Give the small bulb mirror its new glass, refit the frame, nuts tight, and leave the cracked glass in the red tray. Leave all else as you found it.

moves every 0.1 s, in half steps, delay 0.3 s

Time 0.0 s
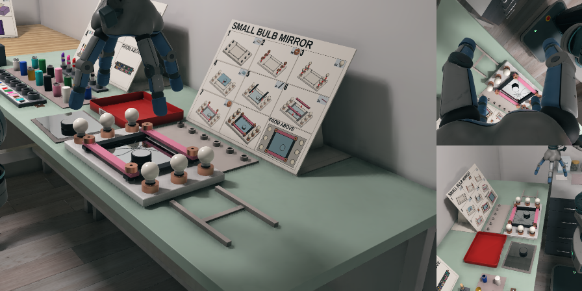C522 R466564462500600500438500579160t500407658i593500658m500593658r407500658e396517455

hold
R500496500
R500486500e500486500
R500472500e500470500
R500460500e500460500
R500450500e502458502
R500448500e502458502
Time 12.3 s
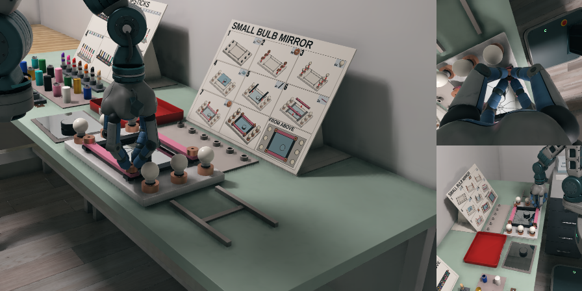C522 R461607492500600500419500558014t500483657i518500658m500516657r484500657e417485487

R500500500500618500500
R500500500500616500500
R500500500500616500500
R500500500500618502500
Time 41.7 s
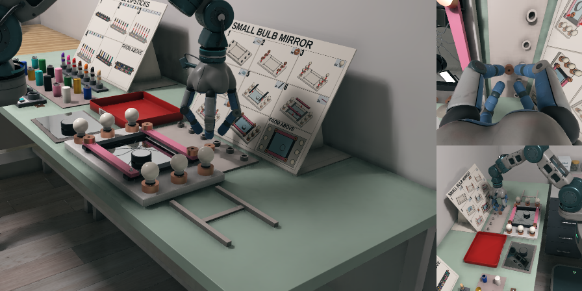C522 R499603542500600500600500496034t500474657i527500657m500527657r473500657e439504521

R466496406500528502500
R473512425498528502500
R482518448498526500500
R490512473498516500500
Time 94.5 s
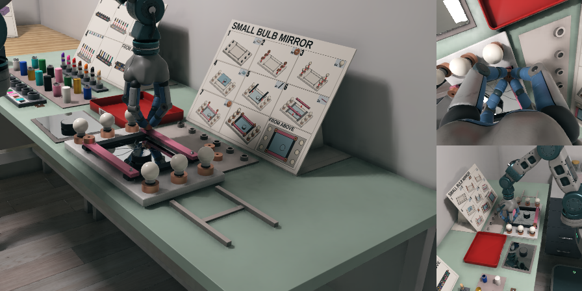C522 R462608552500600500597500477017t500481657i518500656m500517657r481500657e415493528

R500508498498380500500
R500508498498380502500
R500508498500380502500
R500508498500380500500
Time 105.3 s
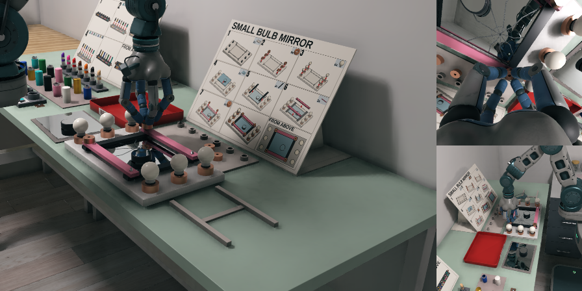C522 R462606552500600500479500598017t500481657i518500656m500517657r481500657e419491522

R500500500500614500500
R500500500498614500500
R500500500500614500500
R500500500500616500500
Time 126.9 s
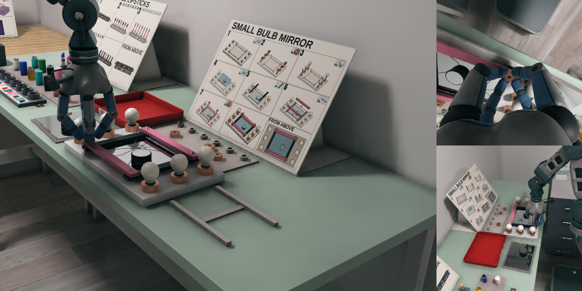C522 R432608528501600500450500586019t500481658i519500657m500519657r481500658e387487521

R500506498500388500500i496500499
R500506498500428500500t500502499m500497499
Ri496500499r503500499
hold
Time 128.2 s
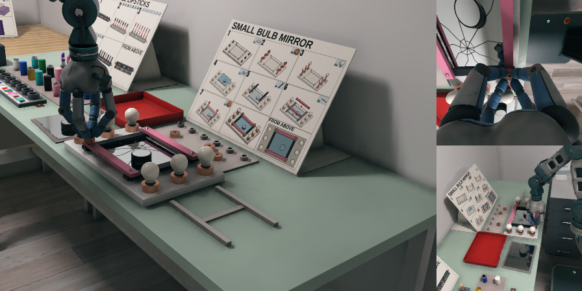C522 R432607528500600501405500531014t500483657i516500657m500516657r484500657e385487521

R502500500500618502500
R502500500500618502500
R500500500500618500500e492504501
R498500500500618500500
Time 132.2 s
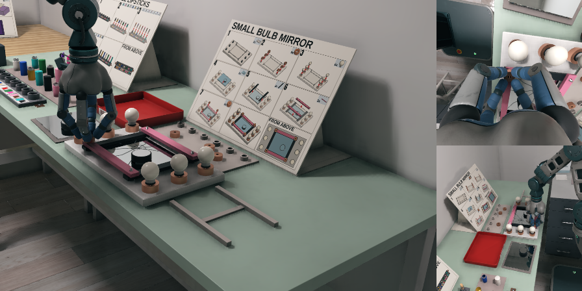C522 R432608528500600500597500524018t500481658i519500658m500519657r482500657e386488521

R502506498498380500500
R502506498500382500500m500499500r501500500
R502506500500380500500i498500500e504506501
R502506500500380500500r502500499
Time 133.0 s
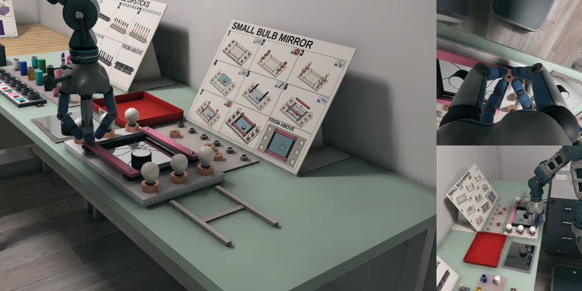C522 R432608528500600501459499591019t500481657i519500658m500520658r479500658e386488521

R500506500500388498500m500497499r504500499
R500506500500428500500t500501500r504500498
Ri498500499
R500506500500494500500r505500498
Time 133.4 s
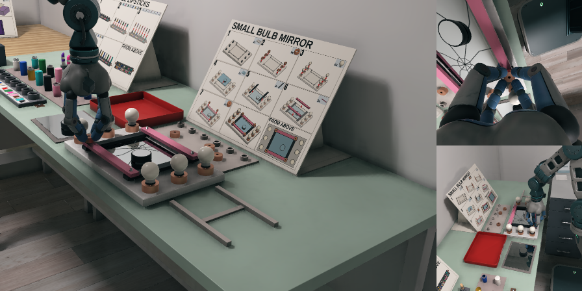C522 R432608528500600500404500528019t500481657i519500658m500520658r480500658e387487521

Rm500496499
R500504500r505500498
R500496500
R500488500500508500500i497500499m500496498r506500497
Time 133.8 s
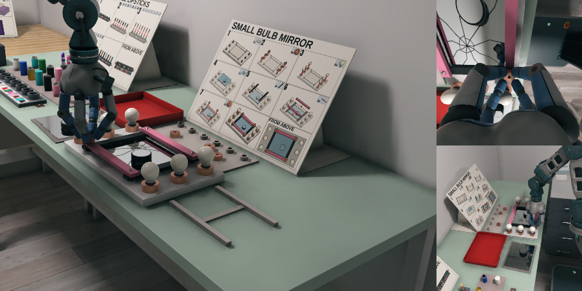C522 R432608528500600500400500507019t500482657i519500658m500520658r480500658e387487521

R500490500500548500500m500496498r505500498
R500496498500590500500i499500500m500499499r501500500
R500500500500612500500t500499500i501500500m500502500r497500501
R500500500500618500500i502500501m500502501
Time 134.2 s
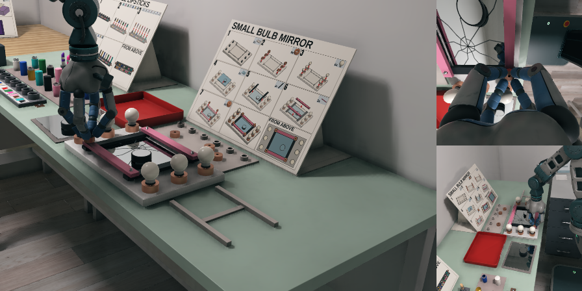C522 R432606528500600500402500522015t500482657i517500657m500516657r485500656e385486521

R500500500500618500500m500502501r497500501e498508502
R502500500500618500500
R500500500500618500500
R500500500500616500500
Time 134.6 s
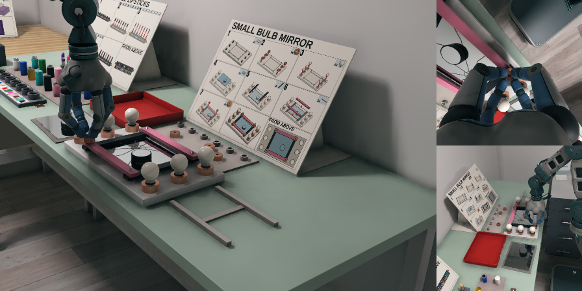C522 R432606528500600500452500588017t500481657i518500657m500518657r482500657e385487521

R500500500500616500500
R500500500502618500500
R500500500502618500500
R500500500500618500500
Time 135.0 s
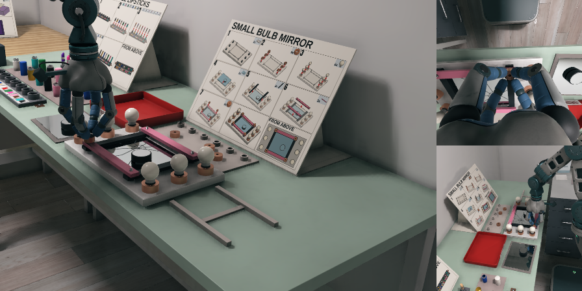C522 R432606528500600499536500593018t500481657i518500658m500518657r482500657e384487521

R500500500500618500500
R500500500500618500500
R500500498502616500500
R500500500502616500500
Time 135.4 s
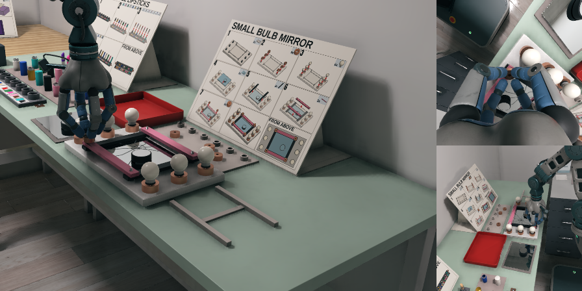C522 R432606528500600499595500531018t500481657i518500658m500518657r482500657e384487521

R500500500500618500500e494504501
R502500500500618500500
R500500500500618500500
R502500500500618500500
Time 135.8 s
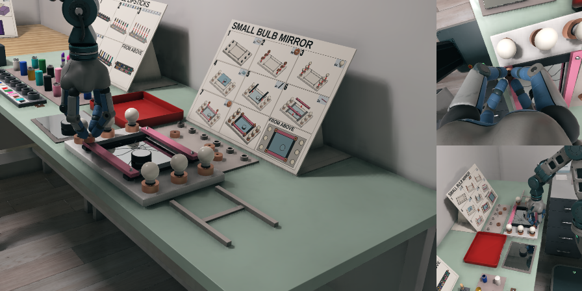C522 R432606528500600500585500447018t500481657i518500658m500518657r482500657e384488521

R500500500500616500500
R498500500500616500500
R500500500500618500500
R500500500500618500500
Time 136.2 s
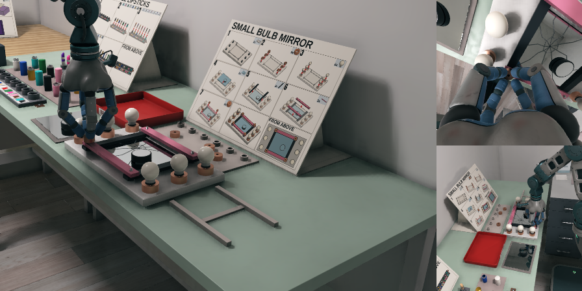C522 R432606528500600500514500401018t500481657i518500658m500518657r482500657e384488521

R500500500500618498500
R500502500500610498500
R500510500500568500500
R500516500500516500500
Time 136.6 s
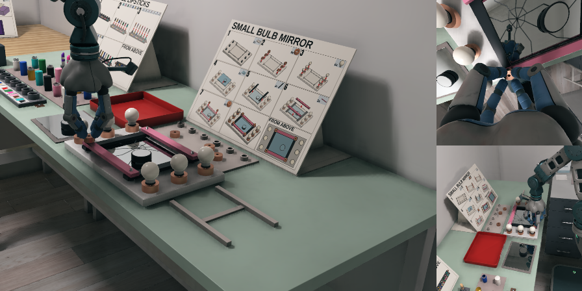C522 R432606528500600500433500426018t500481657i518500658m500518657r482500657e384488521

R500512500500456500500
R500508500500408500500e502508502
R500508500500384500500
R500508500500380500500
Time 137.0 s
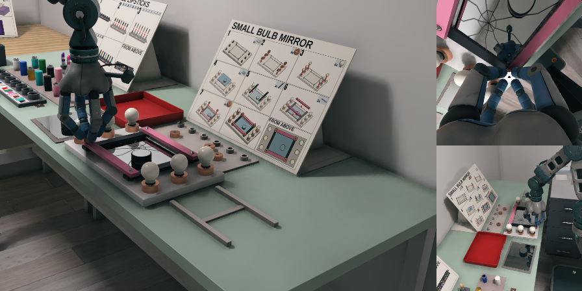C522 R432608528500600500421500438018t500481657i518500658m500518657r482500657e386488521

R500508498500380500500
R500508498500380500500r500500501
R500508500500380500500t500501500
R500508500498380500500
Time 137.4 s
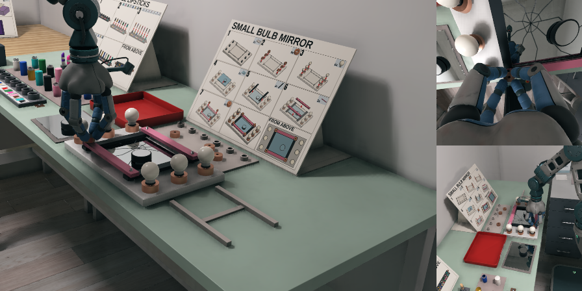C522 R432608528500600500495500400018t500481657i518500658m500518657r481500657e385488521

R500508498500380500500m500500501
R500508498500380502500
R500508498500380502500
R500508498500380500500e502504500
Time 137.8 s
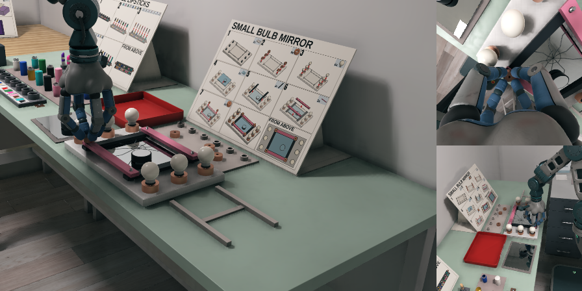C522 R432608528500600500573500432018t500481658i518500658m500518657r482500658e386488521

R500508498500380500500i500500499e500504500
R500508500498380500500e505506503
R502508500498380500500
R500508498500380500500i499500500
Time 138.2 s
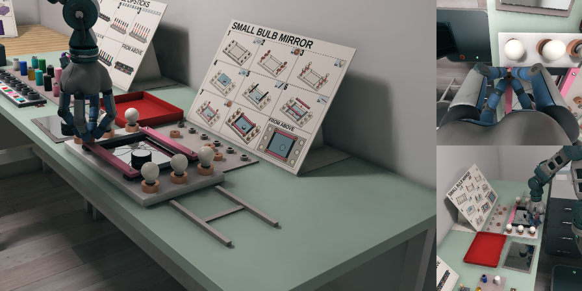C522 R432608528500600500599500513018t500481658i519500658m500518658r482500657e385488521

R500508498500380500500
R500508500500380500500r499500501
R500508500498380500500t500502500
R502508500498380500500i498500500
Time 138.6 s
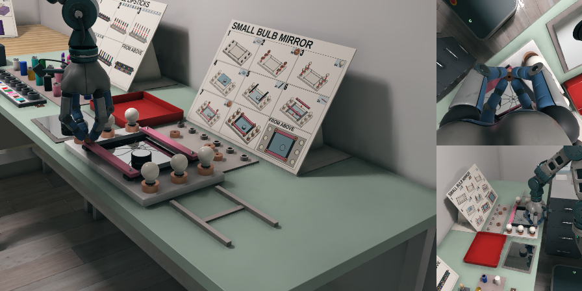C522 R432608528501600500553499585018t500481658i519500657m500519658r482500657e385488521

R502508498498380502500m500500499
R500508498500380502500r498500500
R500508500500380500500t500501499e504506501
R500508500500380500500
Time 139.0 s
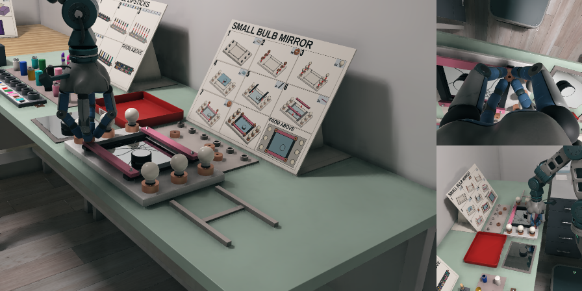C522 R432608528500600500469500595018t500482658i519500658m500519658r482500658e386487521

R500508500500380500500
R500508500500388500500m500499500
R500506500500428500500m500498500
Rr501500500
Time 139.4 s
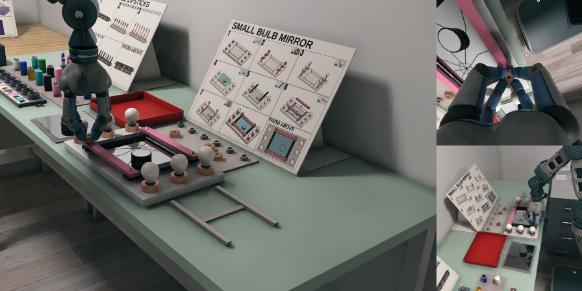C522 R432608528500600500407500538018t500482657i519500658m500519657r481500657e387487521

hold
Rt500501500
R500506500t500501500i498500499
R500498500500498500500t500500499m500497500r501500500
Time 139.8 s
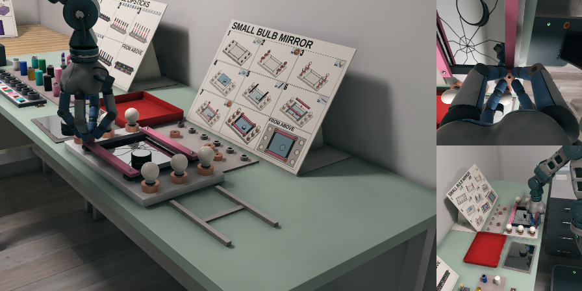C522 R432608528500600500400500507018t500482657i519500658m500519658r481500657e387487521

R500490500500506500500t500500499
R500490500500548500500t500500499r502500500
R500494500500592500500t500500501i501500500m500499500r501500500
R500498500500612500500m500501500
R500500500500616500500t500500501
R500500500500618500500
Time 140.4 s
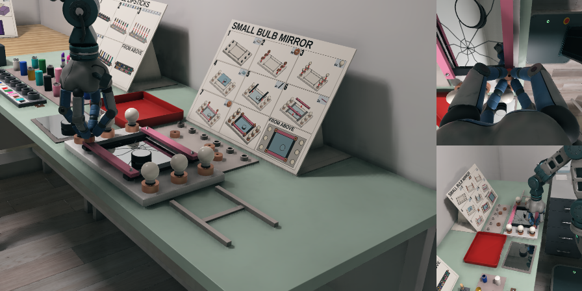C522 R432606528500600500405500531016t500482656i517500657m500517658r482500658e385487521

R500500500500618500500m500501500
R500500500500618500500
R500502500500618502500
R500502500500618502500e496504501
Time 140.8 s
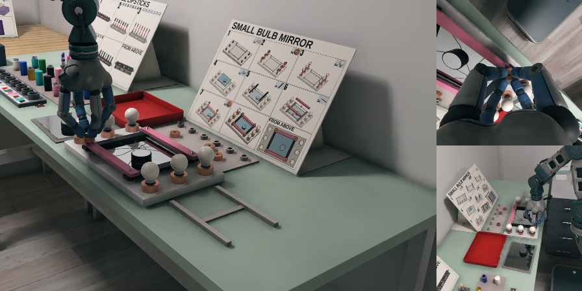C522 R432606528501600500462500592017t500482658i518500657m500518658r482500658e385487521

R500500500500616500500
R500498498500616500500
R502500498500618500500
R502502500500618500500
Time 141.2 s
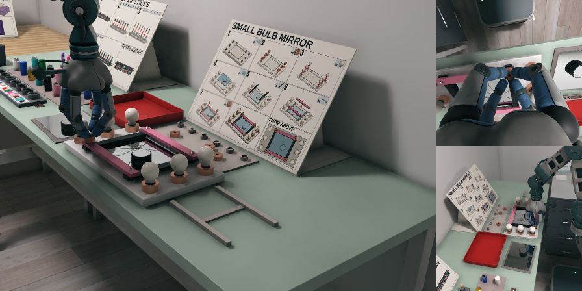C522 R432606528500600500547500588017t500482658i518500657m500518658r482500658e384487521

R500500502500618500500
R500500500500618500500
R500500500500618500500
R500500500500616500500
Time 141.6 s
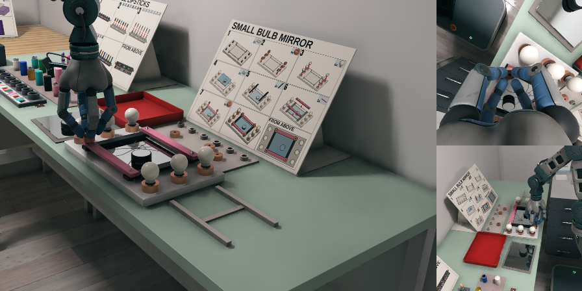C522 R432606528500600499598500521017t500482658i518500657m500518658r482500658e384487521

R500500500500616500500
R500500498500618500500
R500500500500618498500
R500500500500618498500
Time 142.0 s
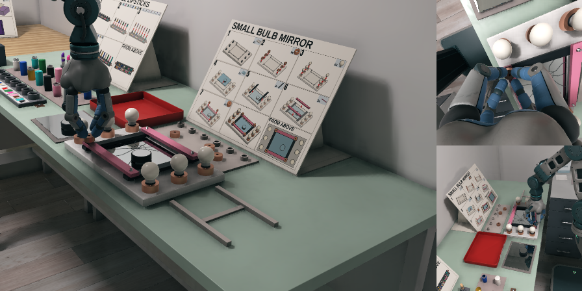C522 R432606528499600499579500439017t500482658i518500657m500518658r482500658e385487521

R498500500500618500500
R500500500502618500500
R500500500500616500500
R500500500500616500500
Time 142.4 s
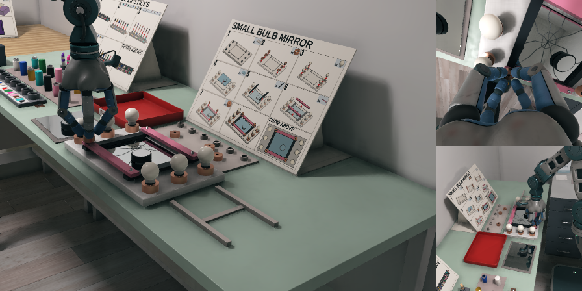C522 R432606528500600500503500400017t500482658i518500657m500518658r482500658e384487521

R500502500500610500500
R500510500500570500500e500508502
R500516500500518500500
R500512500500454498500
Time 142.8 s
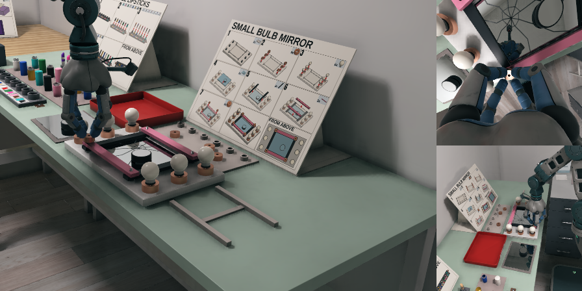C522 R432606528500600500426500433017t500482658i518500657m500518658r482500658e384487521

R500508500500406500500r499500500
R500508500500384500500
R500508498500380500500
R500508498500378500500i500500501
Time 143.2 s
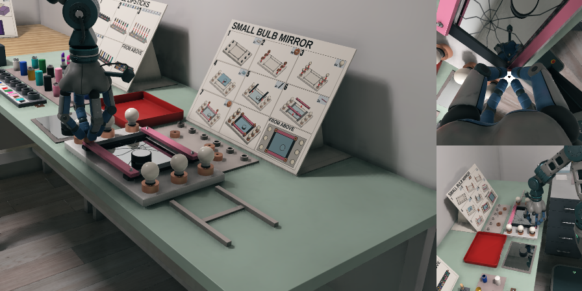C522 R432608528500600500428500431017t500482658i519500657m500518657r482500657e385488521

R500508498498378500500
R500506498500378500500r499500501
R500508498500380500500
R500508498500380500500
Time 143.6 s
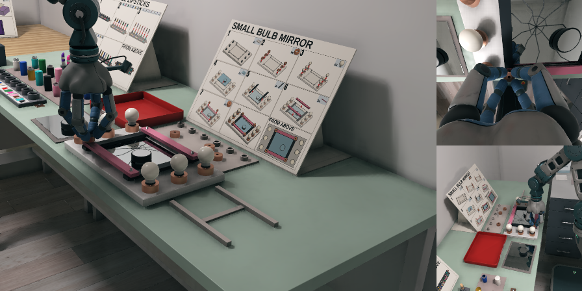C522 R432608528500600500507500400018t500482658i519500657m500518657r482500657e385488521

R500506498498380500500r500500501e500504502
R500506498498380500500t500500499
R500508498500378500500
R502508498500378502500
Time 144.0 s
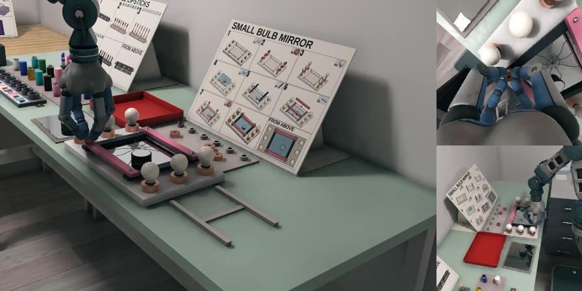C522 R432608528500600500581500442018t500481658i519500658m500518657r481500657e385488521

R500506500498380500500i499500499
R500506498498380500500t500501500
R500506498500380500500r501500499
R500506498500380500500t500502500r502500499
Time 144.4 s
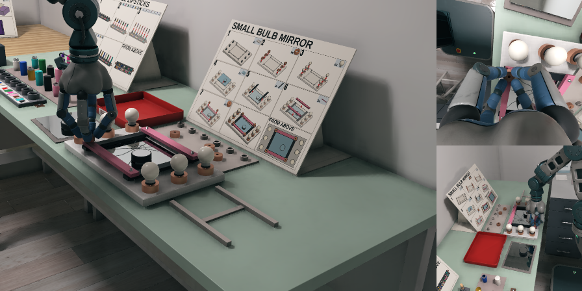C522 R432608528500600500597500526019t500481657i519500658m500519658r481500658e386488521

R500506500500378500500i498500500e502506502
R500506500498378500500
R500504498498380500500
R500506498500380500500t500502500r502500499
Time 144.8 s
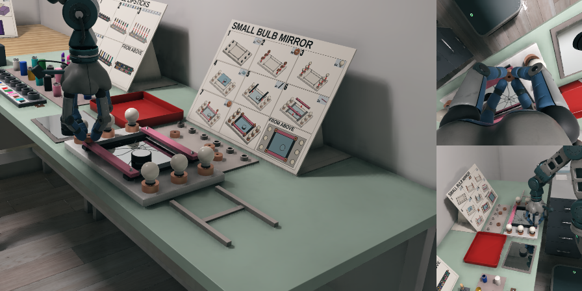C522 R432608528500600500542499591019t500481657i519500657m500519658r481500658e386488521

R500506498500380500500
R500504500500378500500r503500499
R502506500500386500500m500498500
R500506500500428500500i497500499
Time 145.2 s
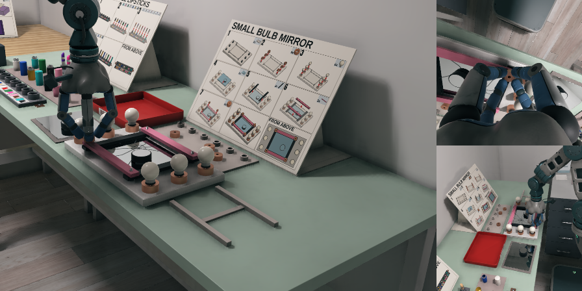C522 R432608528500600501457499590019t500481658i519500658m500519658r480500658e386487521

hold
R500506500500494500500m500498499
Rr504500498
hold
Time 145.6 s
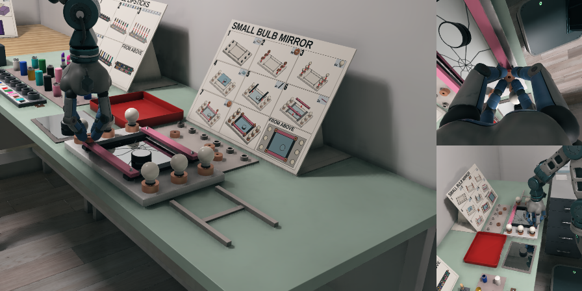C522 R432608528500600500411500546019t500481658i519500658m500519658r481500658e387487521

R500504500t500496499i502500498m500503498r498500498
R500500500t500492499i507500499m500507499r494500499
R500494500t500491499i508500499m500508499r493500499
R500490498t500494500m500506500r494500500
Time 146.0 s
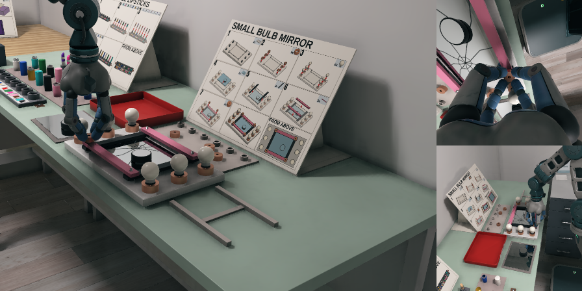C522 R432608528500600500411500545020t500481658i519500658m500520657r481500657e387487521

Rt500498501m500502501r497500501
R500510500i501500501
R500520500i500500501
R500516500t500501500
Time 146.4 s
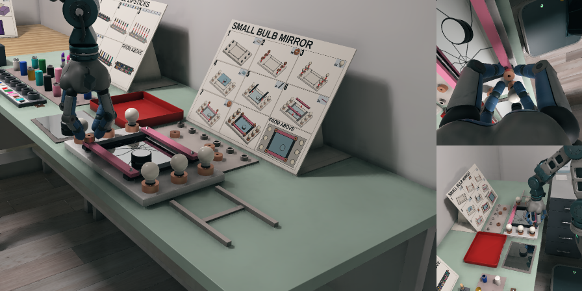C522 R432606527500600500411500545035t500472657i527500657m500527657r474500657e385487521

hold
hold
hold
R502500500t500505500i495500500m500495500r505500500
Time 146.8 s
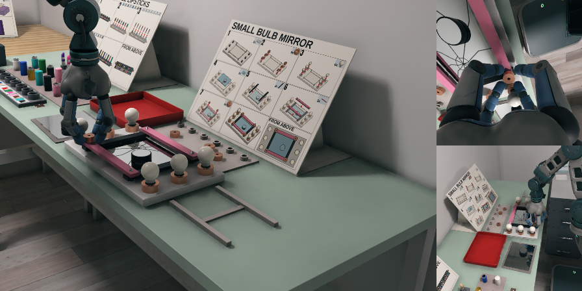C522 R432609528500600500411500545034t500473658i527500658m500527658r473500658e388487521

hold
Rt500506500i495500500m500495500r505500500
Rt500506500i494500500m500494500r505500500
Rt500506500i495500500m500495500r505500500
Rt500500499i497500500m500499500r501500500
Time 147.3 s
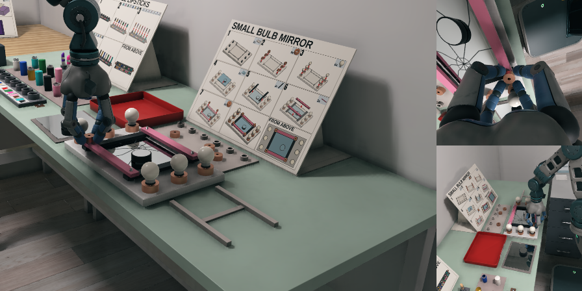C522 R432609528500600500411500545025t500478658i523500658m500522658r478500658e388487521

R500500500t500504497i495500497m500494496r505500497
R500498500t500507496i490500495m500489494r510500495
R500496500t500509496i487500493m500486493r513500493
R500494500i488500494
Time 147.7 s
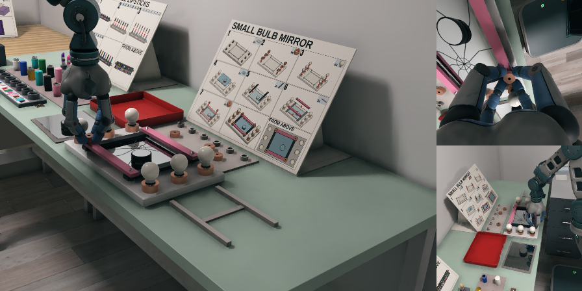C522 R432609528500600500411500545022t500480658i520500658m500521658r479500658e388487521

Rr512500494
R500498500
hold
hold
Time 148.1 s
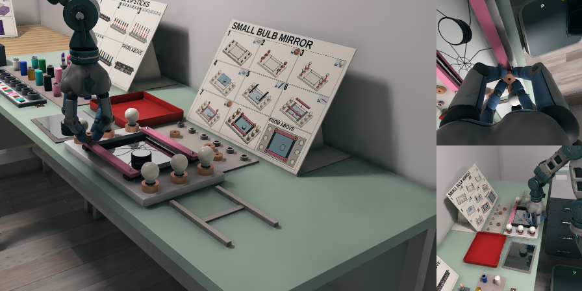C522 R432608528500600500411500545020t500481657i519500657m500520657r480500657e387487521

R502470500500504500500
R511444505500514500500
R543440518500546500500
R581456533500578500500
R607476543500594500500
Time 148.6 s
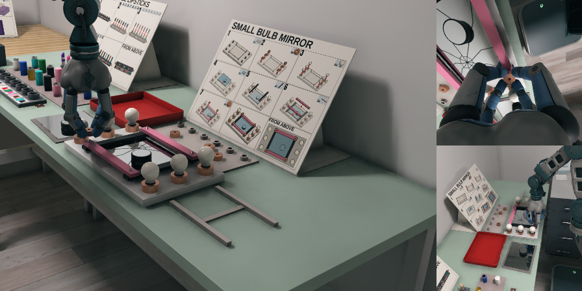C522 R433602528500600500413500549020t500481657i519500657m500520657r480500657e383486521

R612492547500598500500
R612500549500598500500e590538523
R614502548502598500500e590548523
R614502546502596500500
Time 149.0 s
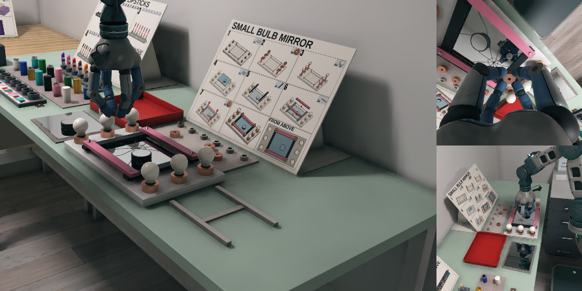C522 R453596537500600500459501591020t500481657i519500657m500520657r480500657e395489524

R610510545502594498500
R595538539502586498500
R571566530502572498500
R538582515502542498500
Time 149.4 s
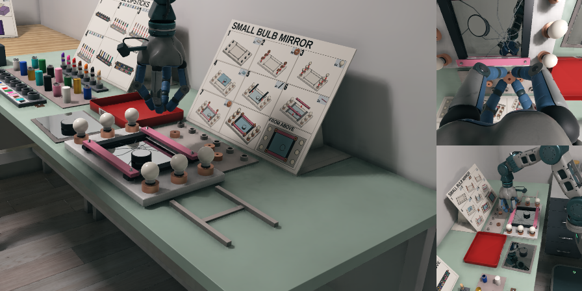C522 R477597547499600499530501596020t500481657i519500657m500520657r480500657e415500529

R513584504
R500568500
R498548500
R500524498
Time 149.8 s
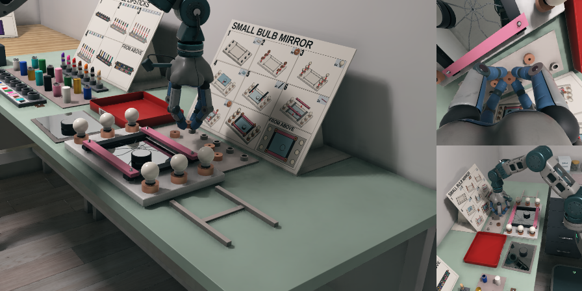C522 R486613551499600500560501580020t500481657i519500657m500520657r480500657e427511533

hold
hold
R500502500
Rt500506498i491500496m500491496r509500496
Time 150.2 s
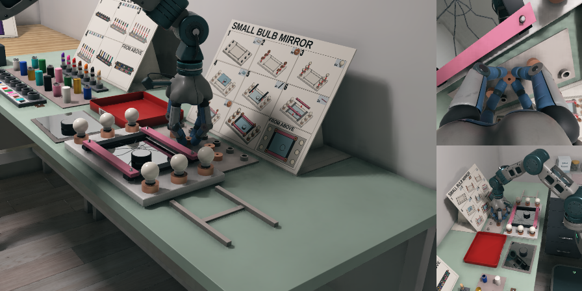C522 R486619551500600500560500580020t500481657i519500657m500520657r480500657e429513533

Rt500502499i497500499m500497499r503500499
R500504500t500499500i501500500m500501500r499500500
Rt500497500i503500500m500503500r497500500
R500498500t500495500i505500500m500505500r495500500
R498480500t500486500i514500500m500514500r486500500
R500456500i513500500m500512500r488500500
